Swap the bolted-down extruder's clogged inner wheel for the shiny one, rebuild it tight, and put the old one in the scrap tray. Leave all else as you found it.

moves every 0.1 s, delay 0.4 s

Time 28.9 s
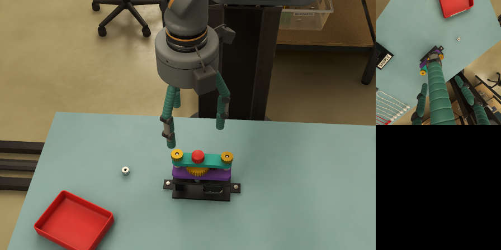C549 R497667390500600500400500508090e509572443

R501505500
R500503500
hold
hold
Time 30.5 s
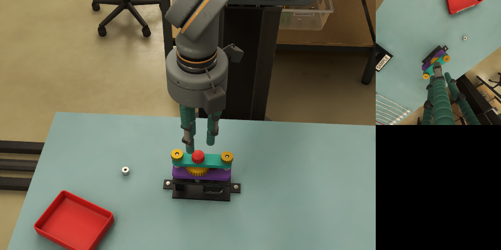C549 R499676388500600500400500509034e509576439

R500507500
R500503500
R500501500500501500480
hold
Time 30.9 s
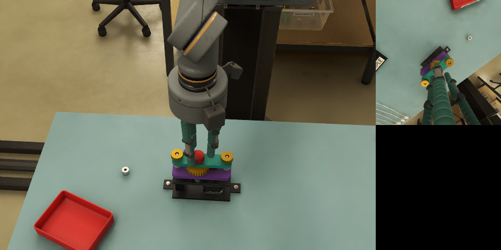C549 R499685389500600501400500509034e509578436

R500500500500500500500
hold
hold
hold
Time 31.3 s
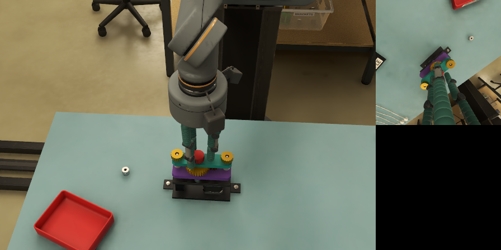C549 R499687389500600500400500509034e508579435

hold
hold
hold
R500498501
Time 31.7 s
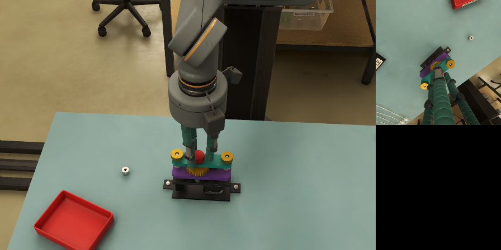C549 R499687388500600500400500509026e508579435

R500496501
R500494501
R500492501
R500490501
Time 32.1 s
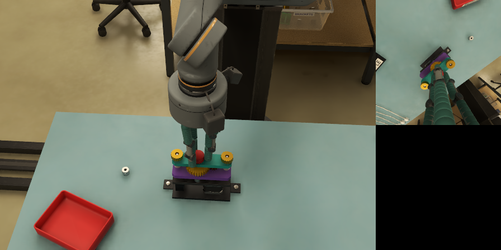C549 R499687388500600500400500509025e508579435

R500489501
R500497500
R500500498500499500500
hold
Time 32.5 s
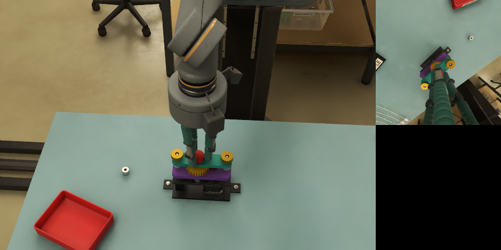C549 R499685388500600500400500509025e508578436

R500500501
R500499501500502500500
R500494500500508500500
R500488499500515500500
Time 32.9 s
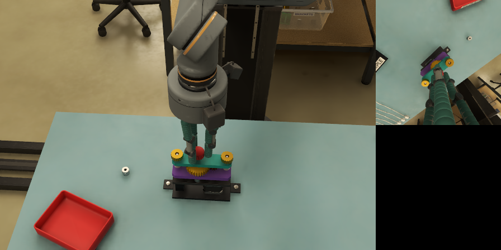C549 R499684388500600500400500508025e509578436

R502481499500519500500
R506479497500520500500
R517483489500519500500
R530491481501519500500
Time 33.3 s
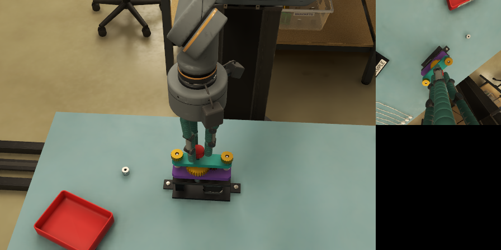C549 R499681388500600500402500520025e509577438

R539503475501519501500
R542514473500519501500
R540524475499519500500
R535533478499519500500
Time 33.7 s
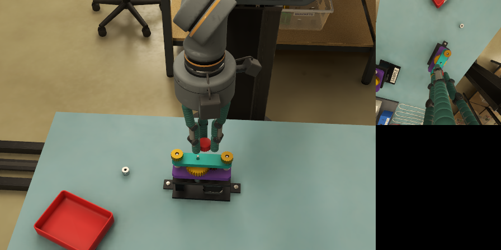C549 R506674384501600500412500548025e514576436

R525542483498519500500
R518549488498519500500
R510549493498519500500
R504546497499520500500
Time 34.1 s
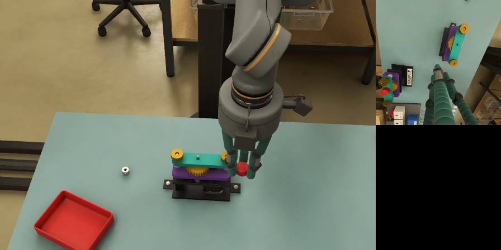C549 R523684373500600502430499571024e525586426

R500537499499520500500
R499527500499519500500
R499517501499519500500
R499510501499518500500
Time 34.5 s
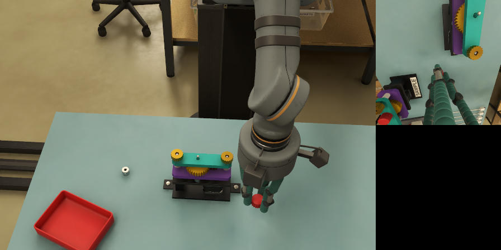C549 R529704370500600501454499589024e529598418

R499504500500511500500
R500502500
hold
hold
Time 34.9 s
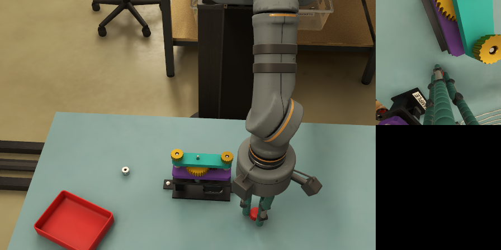C549 R528713370500600500480500598025e529602416

R500500500500500500500
hold
hold
hold
R500500500500500500510
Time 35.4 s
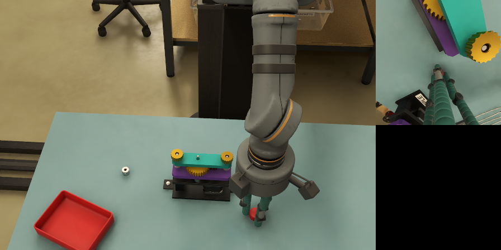C549 R528713370500600500484500599025e529603416

hold
hold
hold
R500498500500502500500
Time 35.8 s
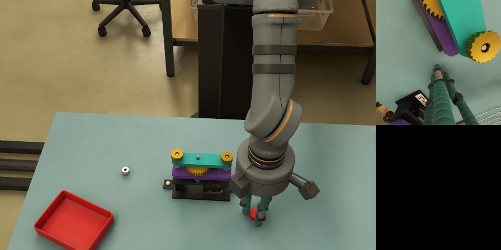C549 R528713370500600500484500599025e529603416

R500492499500509500500
R500482500500516500500
R500468500500519500500
R498456502500520501500
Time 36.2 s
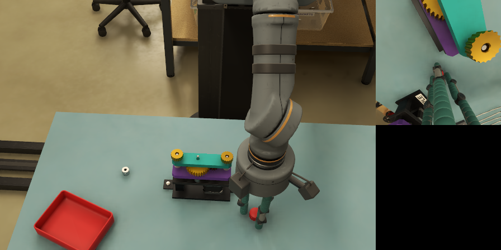C549 R528713370500600500485500599035e529602416

R495449505500520501500
R491448511500520500500
R485451518501519500500
R479460525501519500500
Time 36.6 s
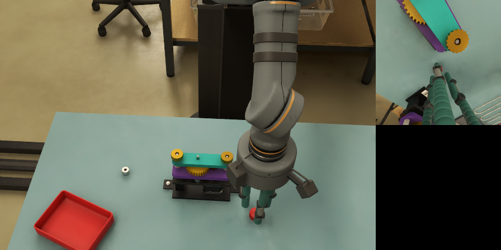C549 R528702369500600500508500600035e530595420

R473473531501519500500
R473490531501519500500
R481508522501519500500
R489520513502520500500
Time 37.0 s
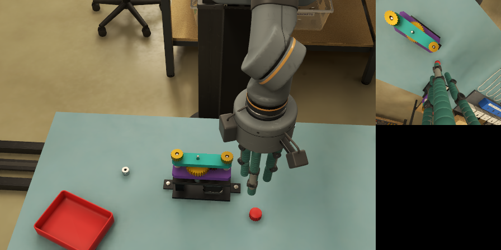C549 R523681375500600499537501593035e528580431

R497525505502519500500
R499522501501519500500
R500514500500519501500
R500507501500515501500
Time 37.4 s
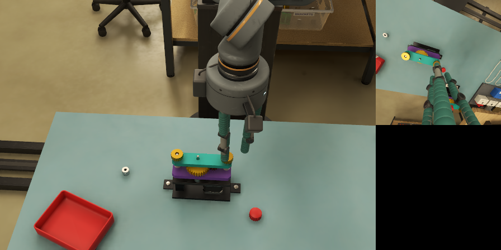C549 R514679387500600499562501578035e524576436

R500503501500508500500
R500501500500502500479
hold
R500500500500500500500
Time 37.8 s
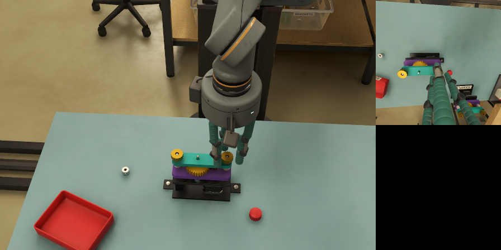C549 R514687387500600500582500557035e524579433

hold
hold
hold
hold
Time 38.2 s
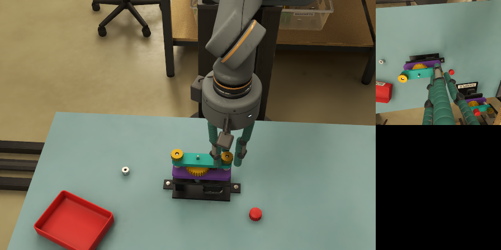C549 R514687387500600500584500554025e524579433

R500500500500496500500
R500500500500488500500
R500500500500470500500
R500500500500453500500
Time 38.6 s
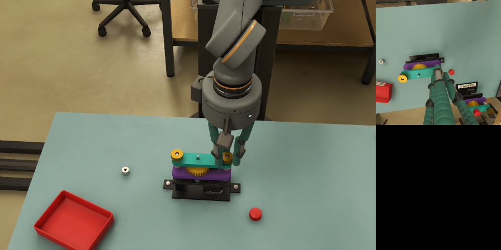C549 R514687387500600500584500554024e524579433

R500500500500446499500
R500500500500445499500
R500500500500444499500
R500500500500445499500
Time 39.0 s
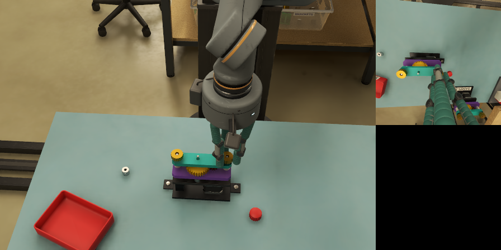C549 R514687387500600500563500577023e523579433

R500500500500444499500
R500500500500445499500
R500500500500445499500
R500500500501445499500
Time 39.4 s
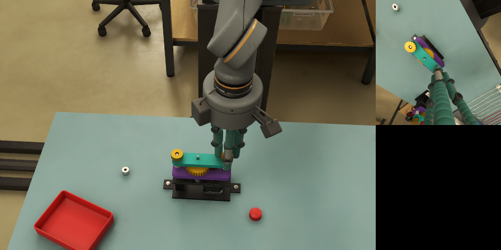C549 R514687387499600500485500599023e521578434

R500500500501444499500
R500500500501445499500
R500500500501444499500
R500500500500444499500
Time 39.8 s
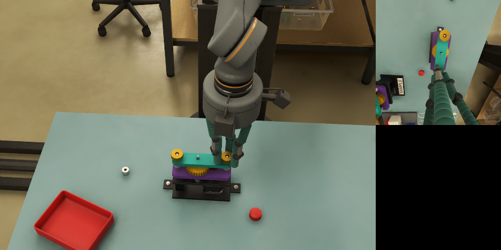C549 R514687387499600499417500555023e519578434

R500500500500444499500
R500500500500445500500
R500500500500444500500
R500500500500445500500
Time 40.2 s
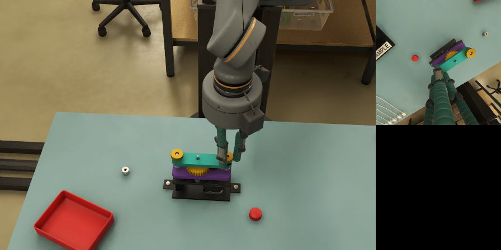C549 R514687387500600500403500475023e517578434

R500500500500444500500
R500500500501444499500
R500500500501445499500
R500499500500444500500
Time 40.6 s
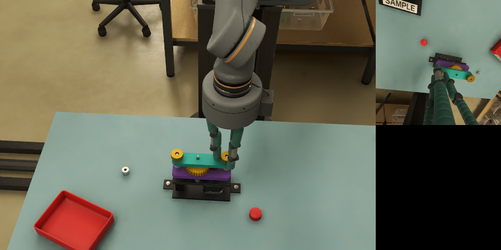C549 R514687387500600500454500411023e515578435

R500499500500444500500
R500498500500449500500
R500498500500467500500
hold
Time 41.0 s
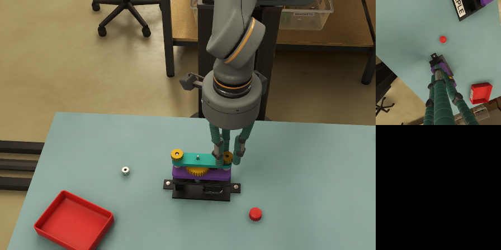C549 R514687387500600500534500406023e514579435

hold
hold
R500500500500500500500
hold
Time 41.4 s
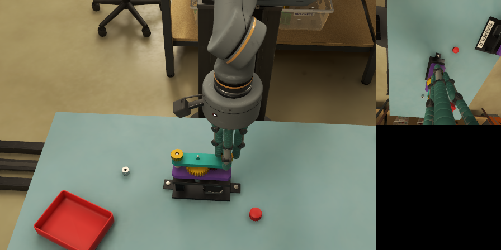C549 R514687387500600500582500442023e513580436

hold
hold
R500499500500502500512
R500499500500507500500
R500499500500526500500
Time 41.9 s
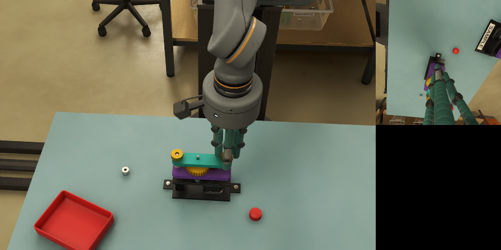C549 R514687387500600500582500442023e513580436

R500499500500545500500
R500500500500553500500
R500500500500554500500
R500500500500555500500
R501500500500555500500
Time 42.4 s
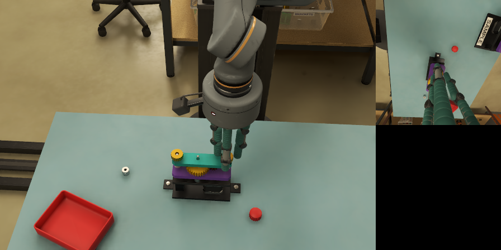C549 R513687387500600500570500429034e514579435

R501500500500554500500
R500500501500555501500
R500501501500554501500
R500501500500554500500
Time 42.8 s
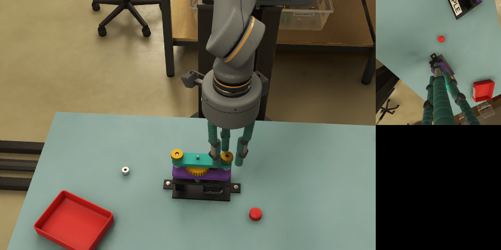C549 R513687387500600500487500401036e515579435

R500500499500555500500
R500500500500555500500
R500500500500554500500
R500500500500554500500
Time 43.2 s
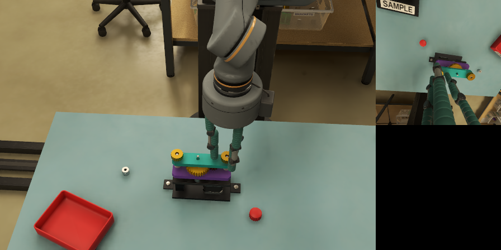C549 R514687387500600500419500442036e517578434

R500500500500554501500
R500500500500554501500
R500500500500555500500
R500500500500554500500
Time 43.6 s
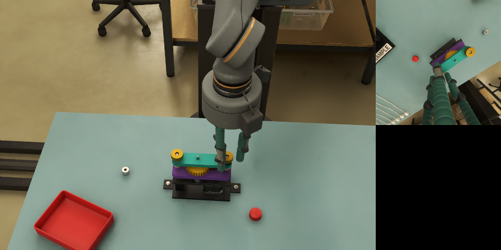C549 R514687387500600500402500520036e518578434

R500500500500555501500
R500500500500554501500
R500500500500554500500
R500500500500554500500
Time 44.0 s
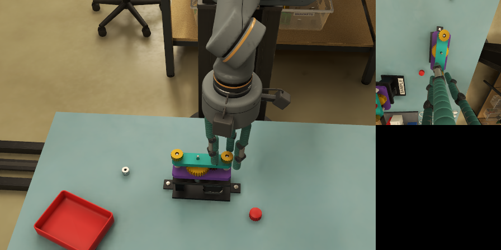C549 R514687387500600500439500579036e520578434

R500500500500554501500
R500500500500554501500
R501500500500555501500
R500500500500551500500
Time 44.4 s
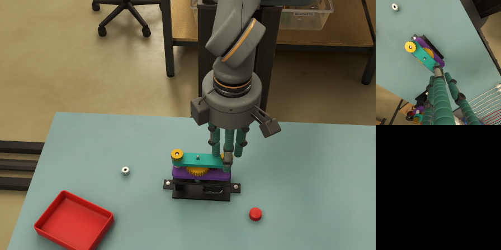C549 R513687387501600500527500596036e522578434

R500500500500532500500
R500500500500511500500
hold
hold
